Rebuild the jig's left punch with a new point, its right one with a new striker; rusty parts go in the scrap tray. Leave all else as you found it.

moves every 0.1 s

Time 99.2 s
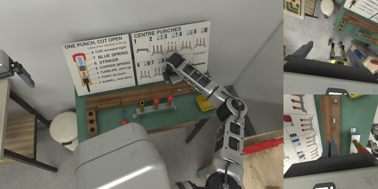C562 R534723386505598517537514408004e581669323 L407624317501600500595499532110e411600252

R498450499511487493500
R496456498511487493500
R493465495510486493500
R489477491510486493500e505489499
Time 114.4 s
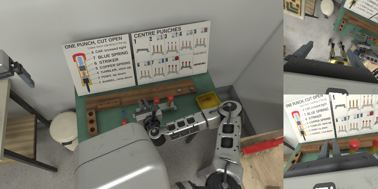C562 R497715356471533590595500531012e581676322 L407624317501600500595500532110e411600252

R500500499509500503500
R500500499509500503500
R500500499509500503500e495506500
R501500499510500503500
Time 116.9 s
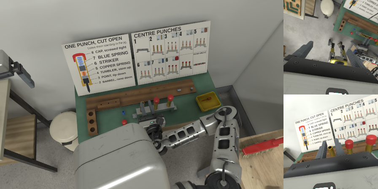C562 R502711352476510596597507524026e580682320 L407624317501600500595499532110e411600252

R518491512488511508500
R519492514487512508500
R517493514487512508500
R517493514488512508500e507488501
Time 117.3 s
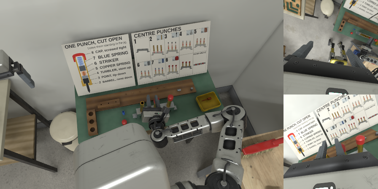C562 R510708358490527596598521504026e584679319 L407624317501600500595500532110e411600252

R518492514488511508500
R519493514487512508500
R519495515487512508500
R521498517487512508500
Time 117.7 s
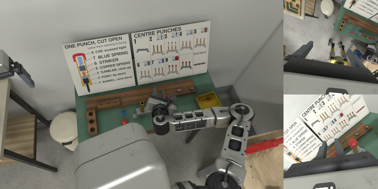C562 R518705365503544590593531482026e588674319 L407624317501600500595500532110e411600252

R523501518487511508500
R525502519487511508500
R525502520487511508500
R525502520488512508500
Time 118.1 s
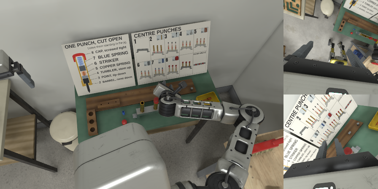C562 R529706373511561578584536460026e593671317 L407624317501600500595499532110e411600252

R525503519488512508500
R524503519487511508500
R524502519487511508500
R524502518487512508500
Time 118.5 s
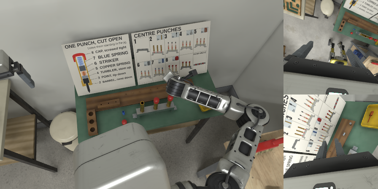C562 R539707381515577562571535440026e596668316 L407624317501600500595500532110e411600252

R524503518487512508500
R521506517488511508500
R518511514488511508500
R514519509487511508500
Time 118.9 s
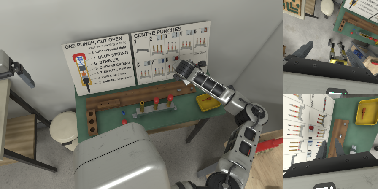C562 R547710388514587546558531424026e594668317 L407624317501600500595500532110e411600252

R509528505487512508500
R505534503488512508500
R504537501488512508500
R503538500487511508500
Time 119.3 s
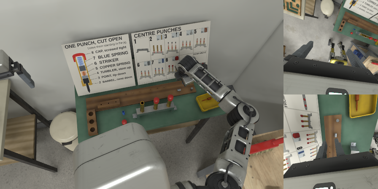C562 R550726389509597523537518409026e589672319 L407624317501600500595500532110e411600252

R503537500488511508500
R503537500488511508500
R502536500488511508500
R501529501490509506500
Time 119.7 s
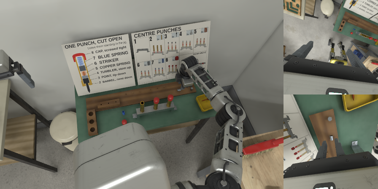C562 R551741389499600504521504402026e581678321 L407624317501600500595500532110e411600252

R501520500493507504500
R501510500
R501503500499501501500
hold
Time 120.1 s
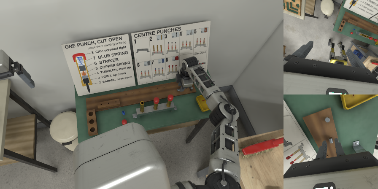C562 R551745389497600499516500401026e576679322 L407624317501600500595500532110e411600252

hold
R500506500500502499500
R501512500500505499500
R500515500500505500500
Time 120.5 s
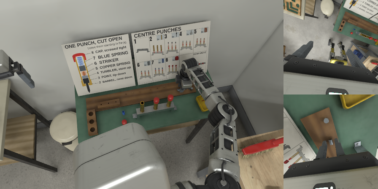C562 R551748389497600499513499401026e575680322 L407624317501600500595500532110e411600252

R500514501
R500511501
R500507500
R500504500
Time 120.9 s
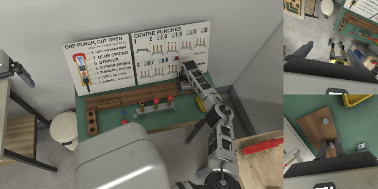C562 R551753390497600499511500401026e572682322 L407624317501600500595500532110e411600252

hold
hold
hold
R500500500500500500483
hold
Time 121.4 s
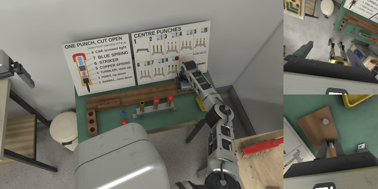C562 R551753390497600500511500401012e572682322 L407624317501600500595500532110e411600252

hold
hold
R500500500500500500496
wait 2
R500494500
R500487500501500500500e510492501
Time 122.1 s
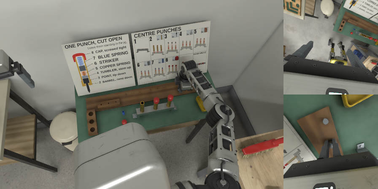C562 R551751390497600500510500401012e573682322 L407624317501600500595500532110e411600252

R496476498503497498500
R492468494505493497500
R488462492507489495500
R486460491509487494500
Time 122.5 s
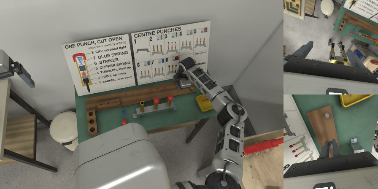C562 R548737387502600509523508403012e582677321 L407624317501600500595500532110e411600252

R484459490510486493500
R484460489510486493500
R484459490510486493500
R484460490510486493500
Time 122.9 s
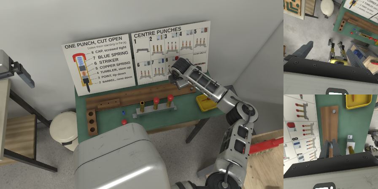C562 R541719383509596526544520412012e588671319 L407624317501600500595500532110e411600252

R484465490510486493500
R484472490510486493500
R483482491510486493500
R483490491510486493500
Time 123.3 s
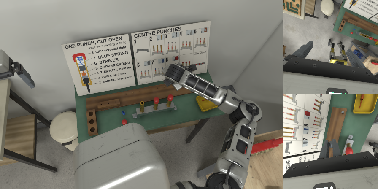C562 R534709378511590543563527427012e590668319 L407624317501600500595500532110e411600252

R483496490510486493500
R483498490510486493500
R483500490510486493500
R483499490510486493500e499499501
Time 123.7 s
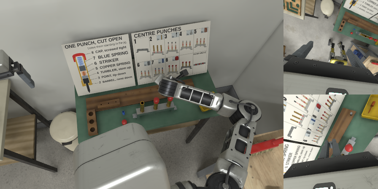C562 R527708374510581558580529447012e590668319 L407624317501600500595500532110e411600252

R482499490511486493500e499499501
R482498490511486493500
R482498489510486493500
R482499489510486493500
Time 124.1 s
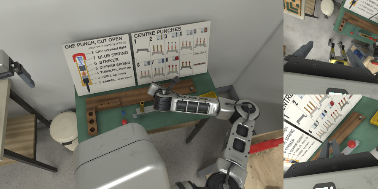C562 R520707370505571570590527467012e589669320 L407624317501600500595500532110e411600252

R482500489510486493500
R482500489510486493500
R482501489510486493500
R481503489511486493500
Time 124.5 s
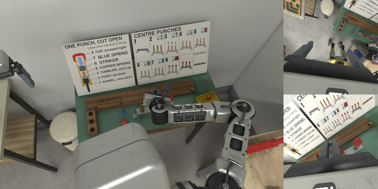C562 R511707364494558582598520493012e587670320 L407624317501600500595500532110e411600252

R481504489511486493500
R481504488510486493500
R481504488510486493500
R481504488510486493500
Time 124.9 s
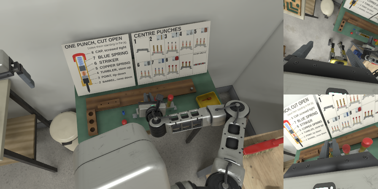C562 R503709359482545587598509516012e584673321 L407624317501600500595500532110e411600252

R482505488510487494500
R484507489509488495500
R491510494505493497500
R497512498502497498500
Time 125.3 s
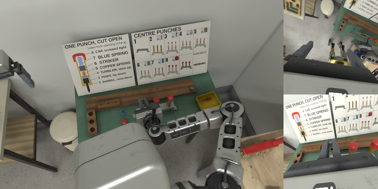C562 R498712355472537588595500530012e582676321 L407624317501600500595500532110e411600252

R500509500
R500503500
hold
hold
R500503500
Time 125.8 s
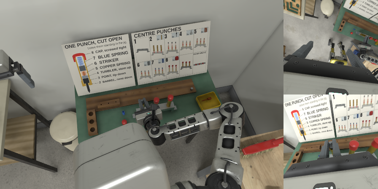C562 R498714355472537588595499531012e582677321 L407624317501600500595500532110e411600252

R500505501
R500504502502500501500
R499502502505500502500e497503500
R499501501508500503500
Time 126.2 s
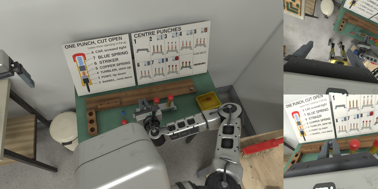C562 R497716356471532590595500531012e581678321 L407624317501600500595500532110e411600252

R500500500509500503500
R501500499509500503500
R501499499510500503500
R500499499510500503500
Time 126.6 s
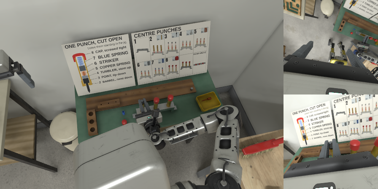C562 R498715356470520593595500531012e581681320 L407624317501600500595500532110e411600252

R500500499510500503500
R500500498509500503500
R500500498509500502500
R501501498
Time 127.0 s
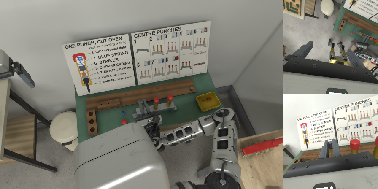C562 R498715355469504595595500531012e579685319 L407624317501600500595500532110e411600252

R501502499502500501500
hold
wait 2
R500501500
R500501500500500500511
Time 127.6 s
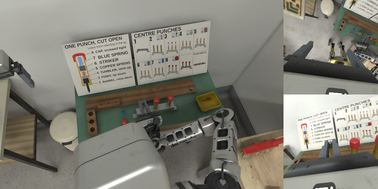C562 R498716355469503595595500531012e579686319 L407624317501600500595500532110e411600252

hold
R500501500
hold
hold
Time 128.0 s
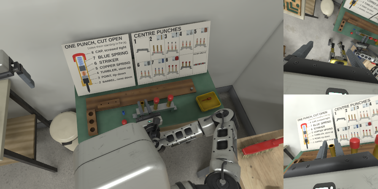C562 R498716355469503595595500531023e579686318 L407624317501600500595500532110e411600252

hold
R502495493
R503489488499500499503e502494502
R500487489495499497500
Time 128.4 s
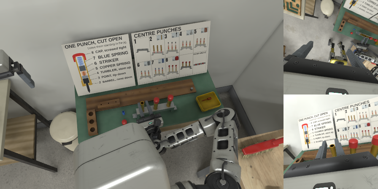C562 R499713351469505595595499531026e580685319 L407624317501600500595500532110e411600252

R496488493491498495500
R492489498487497493500
R488489502485496491500
R487490504484496491500
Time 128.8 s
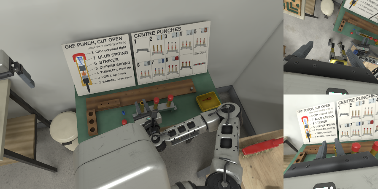C562 R495709351467527590593495536026e580678321 L407624317501600500595500532110e411600252

R488491503484496491500
R488492502484496491500
R488495502484496491500
R489499503483496491500
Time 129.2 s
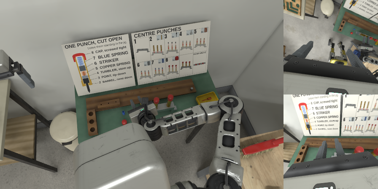C562 R489706352467552579590492543026e578669324 L407624317501600500595500532110e411600252

R489502502483496491500
R489503502484496491500
R489504501484496491500
R490504501483496491500
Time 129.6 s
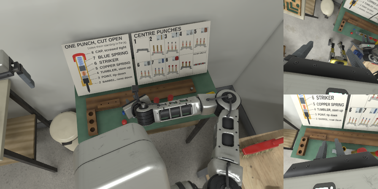C562 R485707353472573562586491550026e573663327 L407624317500600500595500532110e411600252

R490503501483496491500
R489505501484496492500
R489510500484496492500
R490520500484496491500
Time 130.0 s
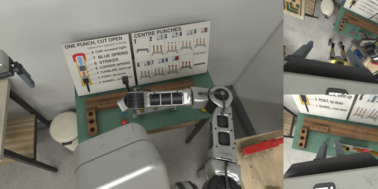C562 R481710353478587543582492557026e565660329 L407624317500600500595500532110e411600252

R491529501484495491500
R491537501484495491500
R491542501484496491500
R490544500484496491500
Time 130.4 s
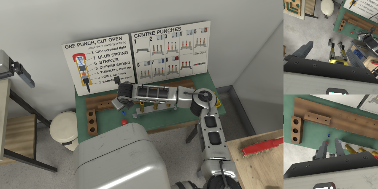C562 R476727353491598517577496564026e553665329 L407624317500600500595500532110e411600252

R491543500485496491500
R493535500488497493500
R495524500492498496500
R498512501496499498500
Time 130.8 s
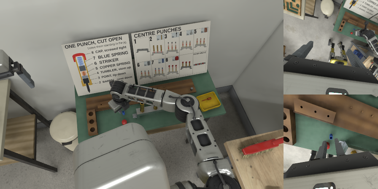C562 R473740353499600500573500568026e540673326 L407624317501600500595500532110e411600252

hold
hold
hold
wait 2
R500500501
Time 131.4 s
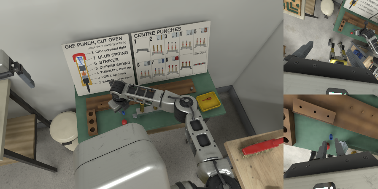C562 R473741353500600500573500568026e539673326 L407624317501600500595500532110e411600252

hold
hold
hold
R500506500
R500513501
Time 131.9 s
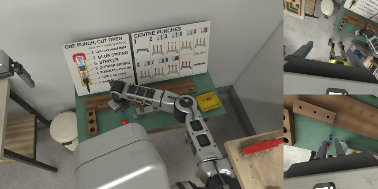C562 R473741354500600500573500568026e539673326 L407624317501600500595500532110e411600252

R500517501e495505498
R500516501
R500512500
R500508500
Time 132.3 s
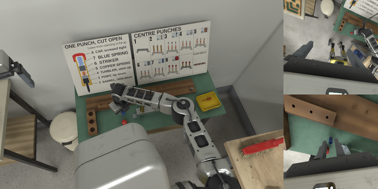C562 R473748354500600500574500568026e537676325 L407624317501600500595500532110e411600252

R500504500
hold
hold
R500500500500500500482
